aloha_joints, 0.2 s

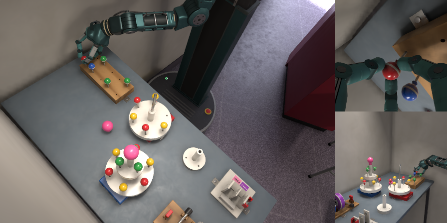R joints 33 3 88 -31 -30 -109, 501 -267 81, 60 -13 -79, -20 93 -31, 21, tips 0 -18 152, 16 9 152, -17 10 152. Torso joints 772. Camera 872 328 913, -45 -20 -87, -64 75 15
[0.572, 0.057, 1.544, -0.549, -0.529, -1.909, 0.14, 0.000, -0.018, 0.152, 0.016, 0.009, 0.152, -0.017, 0.010, 0.152, 0.772]

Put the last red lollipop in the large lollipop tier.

[0.573, 0.054, 1.596, -0.509, -0.571, -1.956, 0.04, 0.000, -0.011, 0.148, 0.006, 0.003, 0.147, -0.007, 0.003, 0.146, 0.772]
